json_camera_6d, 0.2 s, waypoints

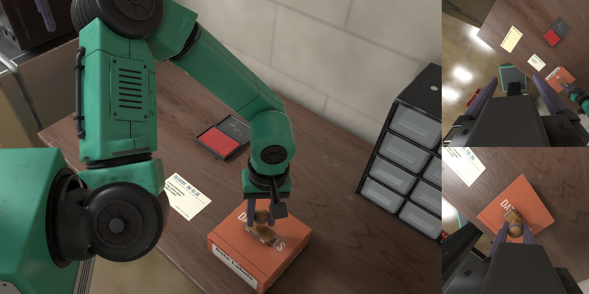R 79 144 774, 0 68 73, 100 -3 2, 30. L -254 -218 692, 0 68 73, 100 -2 3, 80. Camera 1505, 0 -68 -73
{"right": {"position": [0.079, 0.144, 0.774], "rotation": [-0.036, -0.734, 0.679, 0.999, -0.026, 0.025], "gripper": 0.030}, "left": {"position": [-0.254, -0.218, 0.692], "rotation": [-0.036, -0.732, 0.681, 0.999, -0.025, 0.026], "gripper": 0.080}}

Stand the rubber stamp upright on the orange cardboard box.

{"right": {"position": [0.079, 0.146, 0.777], "rotation": [-0.035, -0.734, 0.678, 0.999, -0.026, 0.024], "gripper": 0.070}, "left": {"position": [-0.253, -0.218, 0.692], "rotation": [-0.036, -0.732, 0.680, 0.999, -0.025, 0.026], "gripper": 0.080}}
